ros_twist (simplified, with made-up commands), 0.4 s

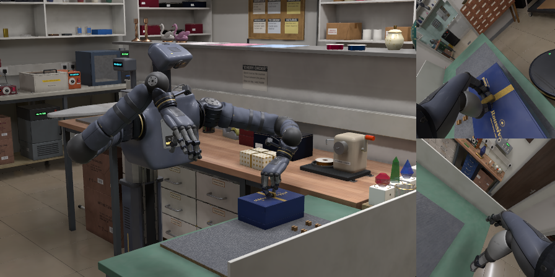R 547 -308 356, 0 0 -100, 100 0 0, 96, tips 15 -12 123, 21 106 124, 4 106 125, -13 107 122, -28 104 102. L 469 163 111, 4 0 -100, 2 100 0, 10, tips 15 -32 124, 23 -57 125, 6 -58 125, -10 -43 56, -22 -42 51. Base. Camera 1796 -1343 737, -73 66 -21, 67 74 -1

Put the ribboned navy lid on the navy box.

right_twist: {linear: {x: 0.000, y: 0.000, z: 0.000}, angular: {x: 0.00, y: 0.00, z: 0.00}}
right_gripper: {position: 0.096}
right_thumb: {thumb_x: 0.000, thumb_y: 0.000, thumb_z: 0.000}
right_index: {index_x: 0.000, index_y: 0.000, index_z: 0.000}
right_middle: {middle_x: 0.000, middle_y: 0.000, middle_z: 0.000}
right_ring: {ring_x: 0.000, ring_y: 0.000, ring_z: 0.000}
right_little: {little_x: 0.000, little_y: 0.000, little_z: 0.000}
left_twist: {linear: {x: 0.001, y: 0.001, z: 0.029}, angular: {x: -0.01, y: -0.01, z: 0.00}}
left_gripper: {position: 0.019}
left_thumb: {thumb_x: -0.002, thumb_y: 0.032, thumb_z: 0.006}
left_index: {index_x: 0.002, index_y: -0.023, index_z: 0.003}
left_middle: {middle_x: 0.002, middle_y: -0.023, middle_z: 0.004}
left_ring: {ring_x: 0.000, ring_y: 0.000, ring_z: 0.000}
left_little: {little_x: 0.000, little_y: 0.000, little_z: 0.000}
cmd_vel: {linear: {x: 0.000, y: 0.000}, angular: {z: 0.000}}
